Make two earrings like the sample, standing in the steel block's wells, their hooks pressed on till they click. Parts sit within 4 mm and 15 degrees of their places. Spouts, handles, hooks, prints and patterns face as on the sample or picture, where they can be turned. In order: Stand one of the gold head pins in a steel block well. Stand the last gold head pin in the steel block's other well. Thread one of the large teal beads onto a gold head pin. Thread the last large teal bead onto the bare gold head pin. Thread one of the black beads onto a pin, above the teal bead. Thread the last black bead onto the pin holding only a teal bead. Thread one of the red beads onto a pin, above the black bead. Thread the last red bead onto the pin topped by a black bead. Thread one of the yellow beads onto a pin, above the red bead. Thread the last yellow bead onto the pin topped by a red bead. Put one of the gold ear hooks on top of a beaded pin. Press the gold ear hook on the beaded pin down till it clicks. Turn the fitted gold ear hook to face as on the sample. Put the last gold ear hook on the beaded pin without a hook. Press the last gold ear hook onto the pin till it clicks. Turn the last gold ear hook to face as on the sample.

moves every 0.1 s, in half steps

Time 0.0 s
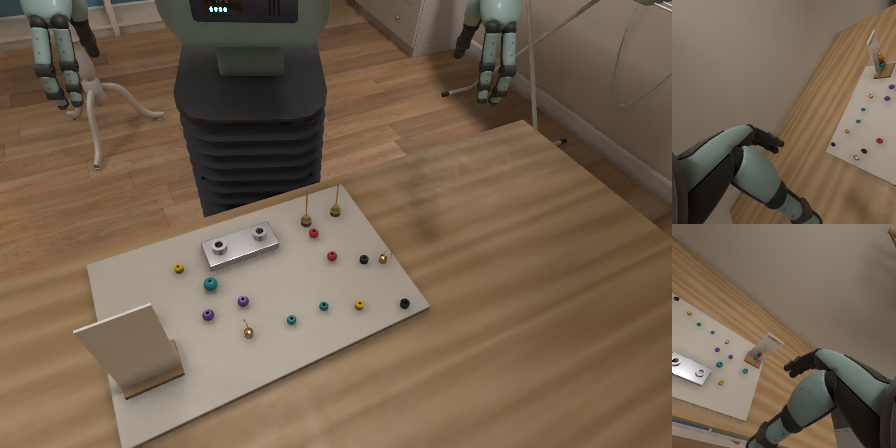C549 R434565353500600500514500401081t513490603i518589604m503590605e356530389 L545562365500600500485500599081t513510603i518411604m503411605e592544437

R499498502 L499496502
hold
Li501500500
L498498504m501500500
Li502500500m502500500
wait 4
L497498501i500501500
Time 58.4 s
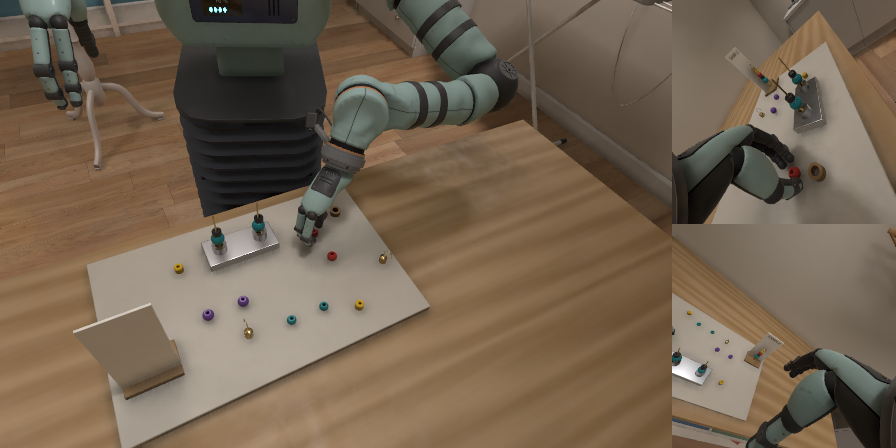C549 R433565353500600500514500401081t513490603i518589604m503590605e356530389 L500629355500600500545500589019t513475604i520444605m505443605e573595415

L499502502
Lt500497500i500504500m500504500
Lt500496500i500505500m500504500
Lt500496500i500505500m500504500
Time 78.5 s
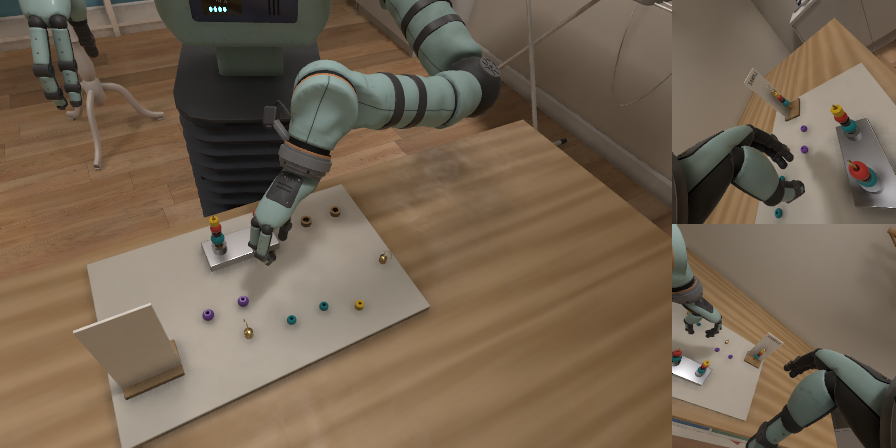C549 R433564353500600500514500401081t513490603i518589604m503590605e356530389 L489614334500600500545500589025t513479605i520442605m506442606e558585396

L591522468
L591522468
L588522469
L580520472
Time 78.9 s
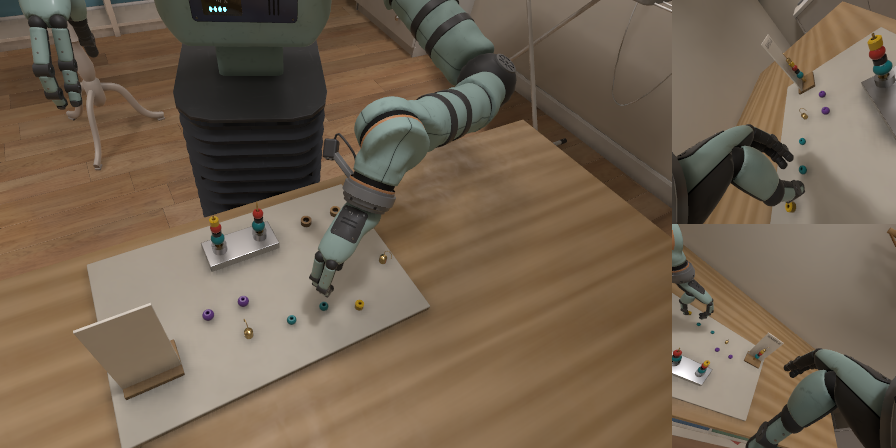C549 R433564353500600500514500401081t513490603i518589604m503590605e356530389 L509620326499600500545500589025t513479605i520442605m506442606e566586403

L566516479
L545510486
L526504492
L510500498
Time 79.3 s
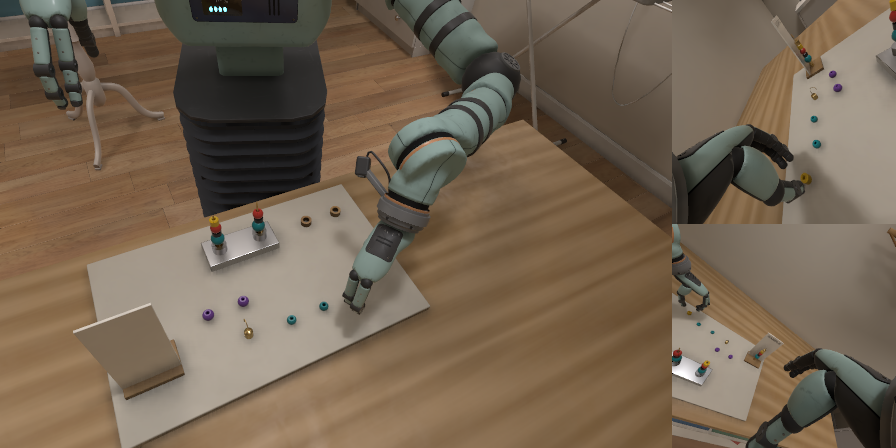C549 R433564353500600500514500401081t513490603i518589604m503590605e356530389 L518622323500600500545500589025t513479605i520442605m506442606e568587405

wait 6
L499496502
hold
hold
L499510502t500497500i500503500m499503500
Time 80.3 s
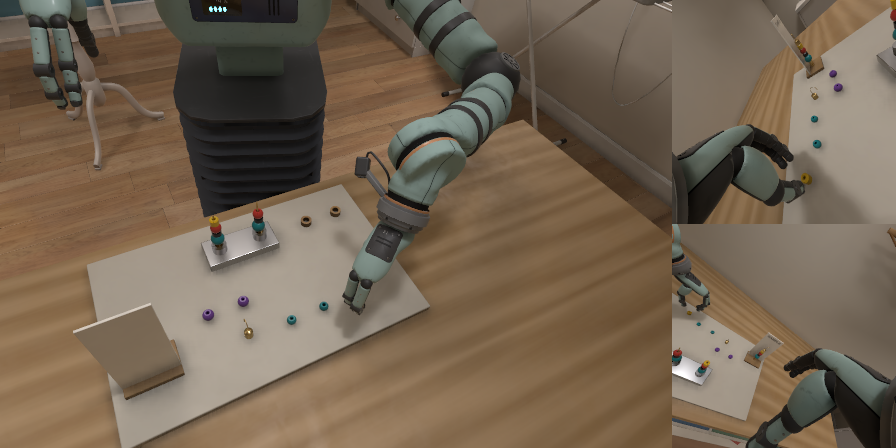C549 R433564353500600500514500401081t513490603i518589604m503590605e356530389 L518622323500600500545500589025t513479605i520442605m506442606e568587405

L499524502t500496499i500502499m499503499
L499528502t500497500i500502500
L499524502t500497499i500502499m500502499
L499516502t500496500i500502500m500502500
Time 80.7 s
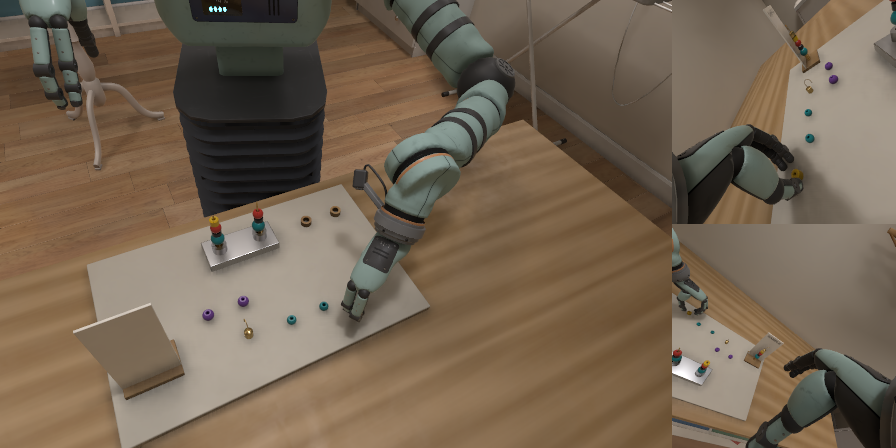C549 R433564353500600500514500401081t513490603i518589604m503590605e356530389 L518628323500600500545500589019t513476604i520444605m505445605e567590406

L499508502t500497500i500504500m500504500
Lt500497501
Lt500497500i500504500m500504500
Lt500496500i500504500m500504500
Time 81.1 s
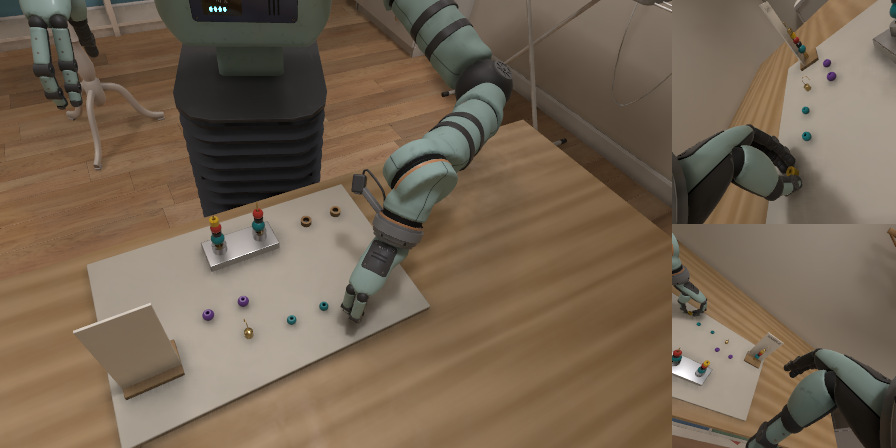C549 R433564353500600500514500401081t513490603i518589604m503590605e356530389 L518630323500600500545500589012t513473605i520448605m505449605e567590406

Lt500495500i500504500m500504500
Li500504500m500504500
Lt500498500i500501500m500500499
Lt500495498i500501499m500501499
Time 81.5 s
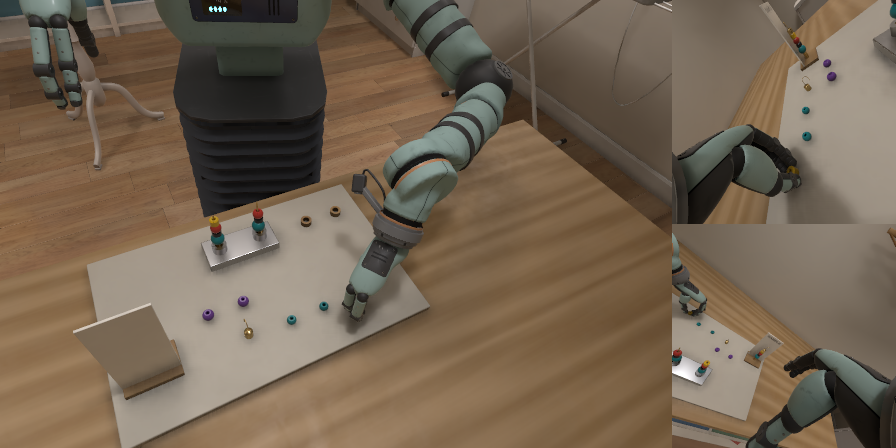C549 R433564353500600500514500401081t513490603i518589604m503590605e356530389 L518629323500600500545500589007t513471605i520451606m505451605e567590406

hold
Lt501493498i500504499m500504499
L498490504t501495498
L495478506t501495499i499504499
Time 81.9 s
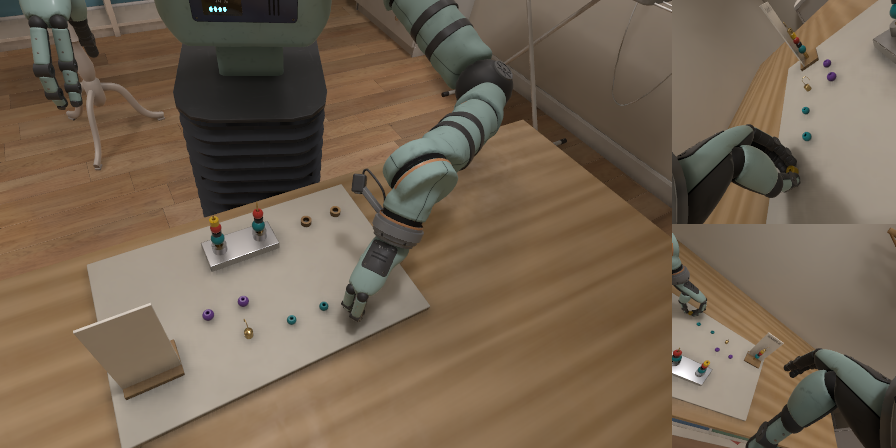C549 R433564353500600500514500401081t513490603i518589604m503590605e356530389 L517629323500600500545500589006t513470604i521451605m505451605e567590406

L481468517
L461462530
L442458543
L428454552
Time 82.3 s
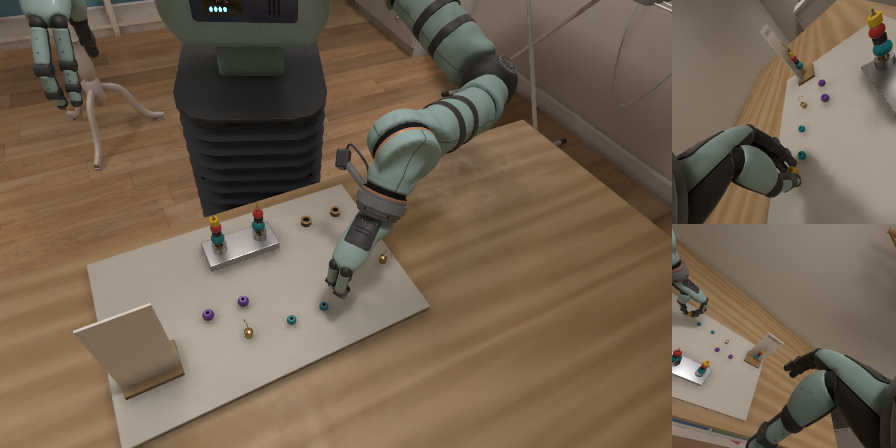C549 R433564353500600500514500401081t513490603i518589604m503590605e356530389 L509622329500600500545500589006t513470605i520451605m505452605e568588405

L425450555
L422450556
L422452556
L425452555
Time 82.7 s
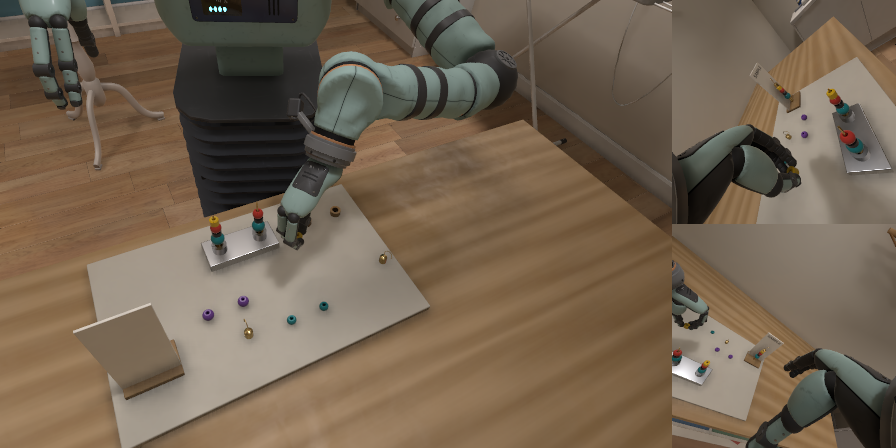C549 R433564353500600500514500401081t513490603i518589604m503590605e356530389 L492611341500600500545500589006t513470605i520451605m505452605e564583400

L431458551e468484469
L442464543e467486473
L461474530
L478484518
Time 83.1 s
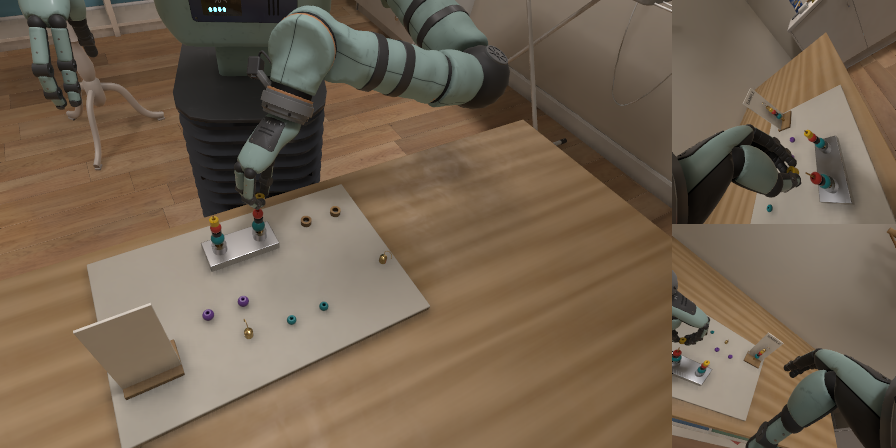C549 R433564353500600500514500401081t513490603i518589604m503590605e356530389 L480604350500600500545500589006t513470605i520451605m505452605e558579395

L491492509
hold
hold
hold
hold
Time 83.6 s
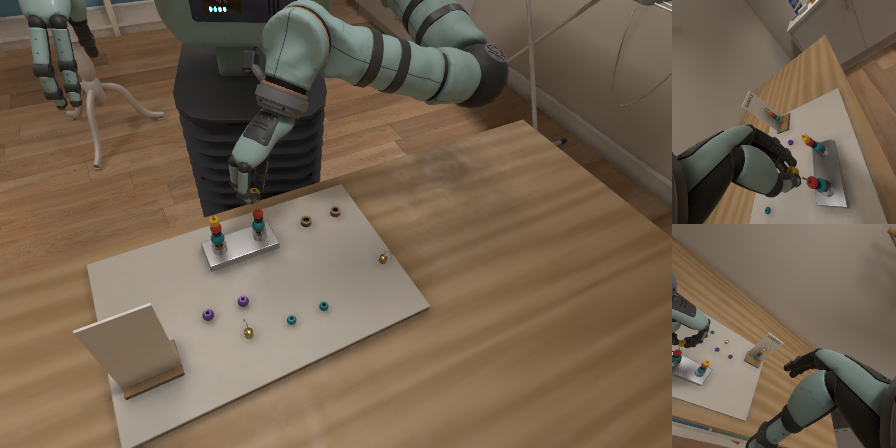C549 R433565353500600500514500401081t513490603i518589604m503590605e356530389 L479603350500600500545500589006t513470605i520451605m505452605e557579394

L503504504
L502512505
L503514504
L501514503
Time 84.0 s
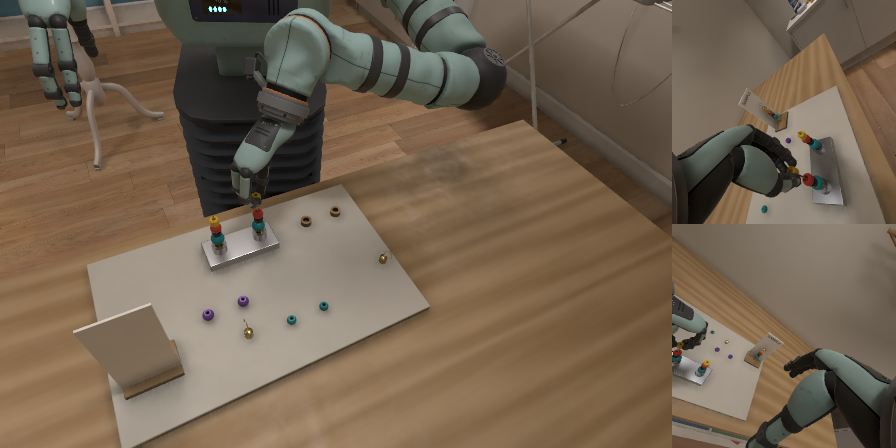C549 R433564353500600500514500401081t513490603i518589604m503590605e356530389 L479606351500600500545500589006t513470605i520451605m505452605e558581395

L501516503
L501518503
L501514503
L501510503
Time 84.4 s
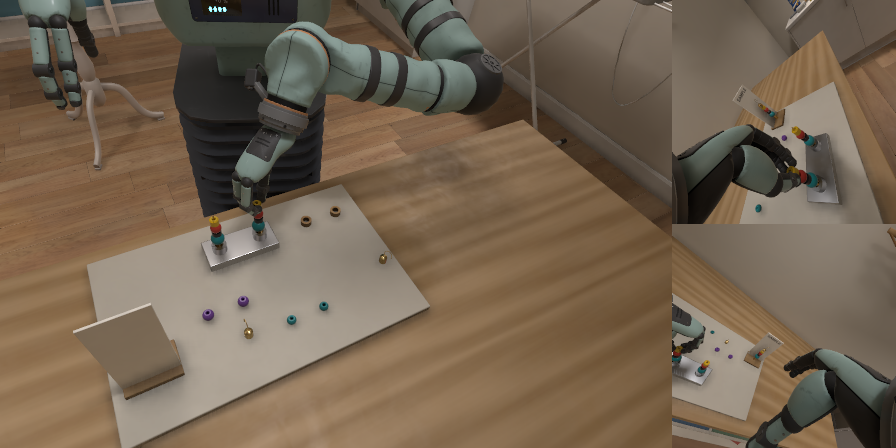C549 R433564353500600500514500401081t513490603i518589604m503590605e356530389 L479610351500600500545500589006t513470605i520451605m505452605e558583396

hold
hold
hold
R484498501 L501498503t500497499i500501500m500501500
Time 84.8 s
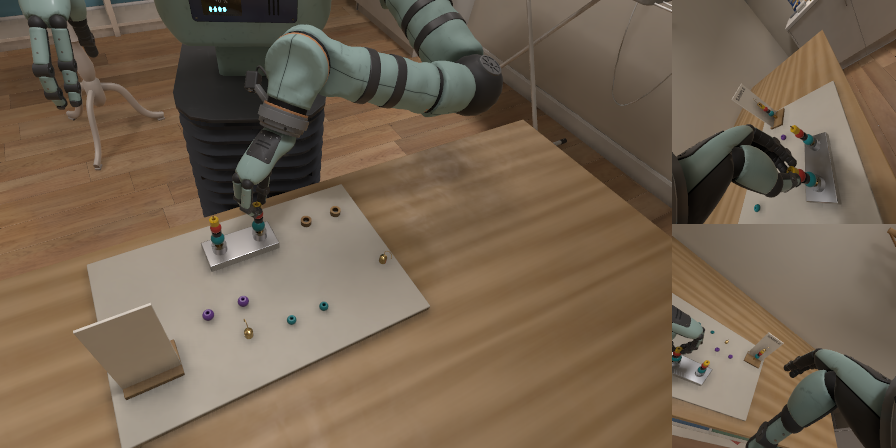C549 R433565353500600500514500401081t513490603i518589604m503590605e356530389 L479611351500600500545500589006t513470605i520451605m505452605e558584396

R465498499 L502500501t500499500i500501500m500501500
R438496495 Lt500501500i500499500m500499500
R414496490 Lt500502500i500498500m500498500
R401496488 L498496504t500502500i500497500m500497500
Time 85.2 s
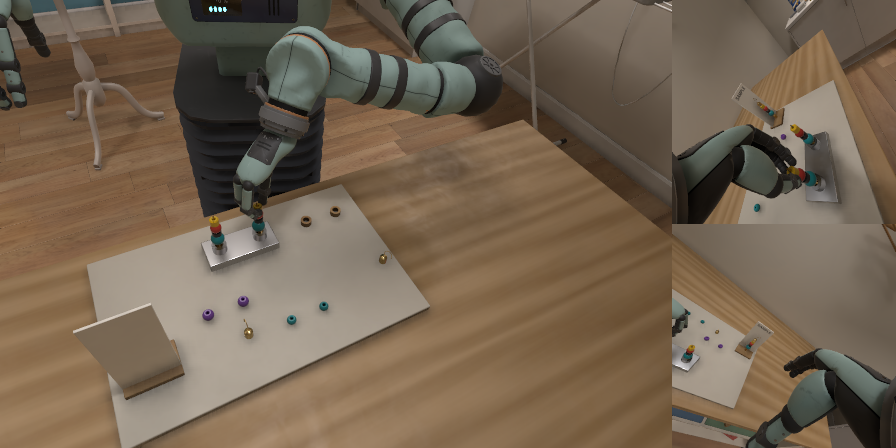C549 R417564351500600500514500401081t513490603i518589604m503590605e346532399 L479611351500600500545500589010t513472605i520450605m505450605e558584396

R401496488 Lt500503500i500497500m500497500
R414498490 Lt500505500i500495500m500495500
R429498490 L502496501t500502500i500499500m500498500
R452496494 L504486502500504500500t500505500i500495500m500495500
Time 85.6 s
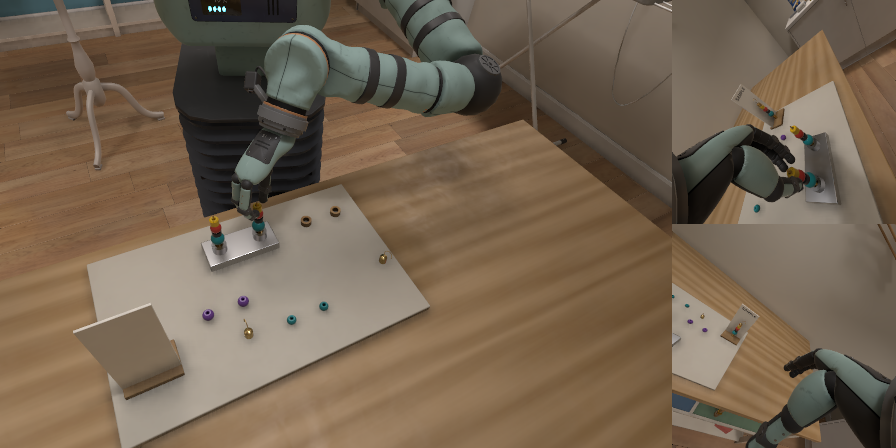C549 R399565348500600500514500401081t513490603i518589604m503590605e337533415 L479611351500600500545500589017t513476605i520446605m505446605e558584396

R472496498 L507478499500508500500m500496500
L525484490500514500500
R499496502 L548496479500522500500
L574508467500528500500
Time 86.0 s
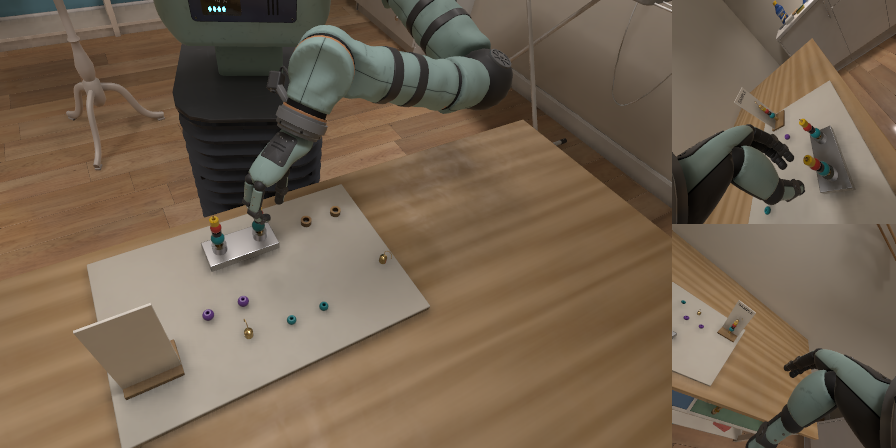C549 R396564348500600500514500401081t513490603i518589604m503590605e336533418 L486609347500600500557500582024t512479605i520442605m505443605e562583398

L592516462498532499500
L601522471497536501500e542518542
L602524483500536500500e539518543
L603522499500534500500e536510544
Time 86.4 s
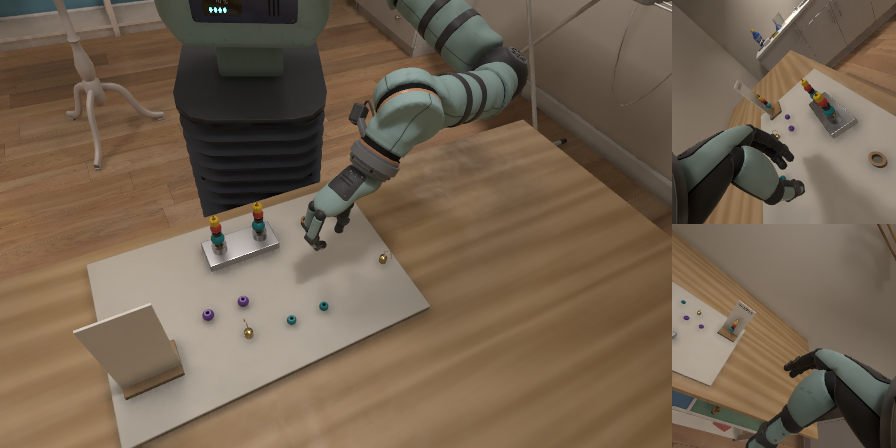C549 R397564348500600500514500401081t513490603i518589604m503590605e336534418 L508614341500600500576500564024t512479605i520442605m505442605e572586408

L601522511498534499500e536506546
L590526517498532499500e528508538
L572526517501528498500e517510528
L545522513501520498500e506508514
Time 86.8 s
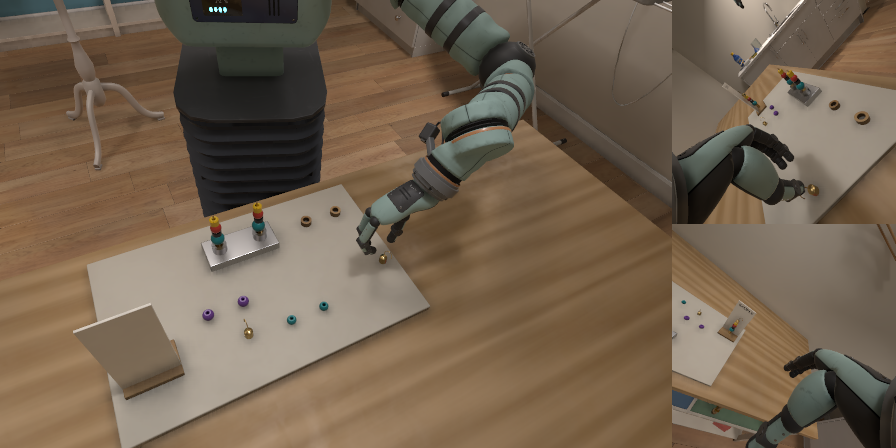C549 R397564348500600500514500401081t513490603i518589604m503590605e336534418 L526620344499600500589500546024t512479605i520442605m505442605e578588417

L522516506500512500500
hold
L501500503499502497500
hold
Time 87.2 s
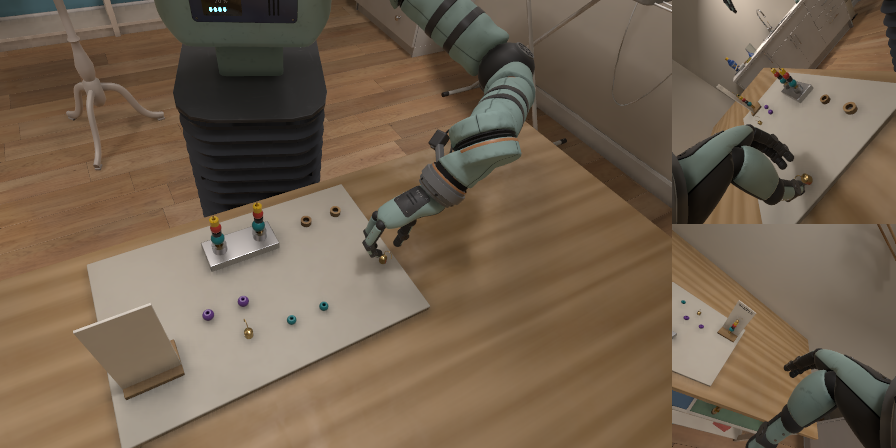C549 R397564348500600500514500401081t513490603i518589604m503590605e336533418 L528622344500600500591500542024t512479605i520442605m505442605e579588418

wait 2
R501498503
L499500502t500497500i500503500m500503500
L499510502t501493499i500502500m500502500
L501522503t500497500i500502500m500502500
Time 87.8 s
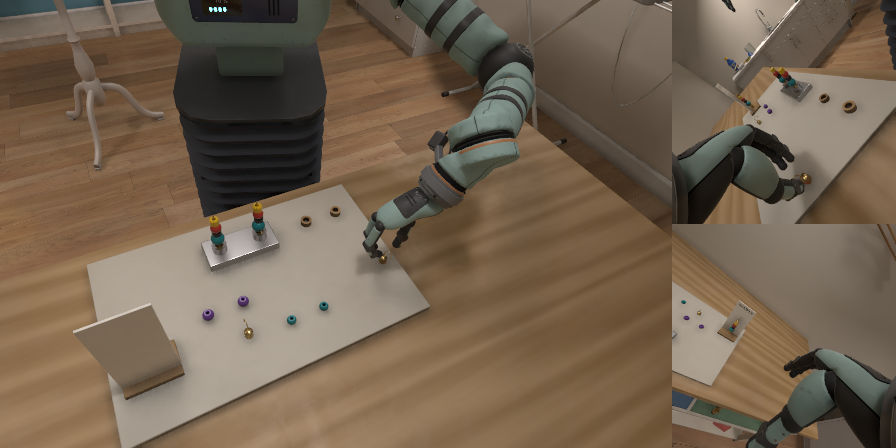C549 R397565348500600500514500401081t513490603i518589604m503590605e336533418 L528623344500600500591500542020t513477605i520444605m505444605e579589418

L501528503i500501500m500501500
L499524502t500498500i500503500m500503500
L499516502t500494500i500505500m500505500
L501510503i500505500m500505500
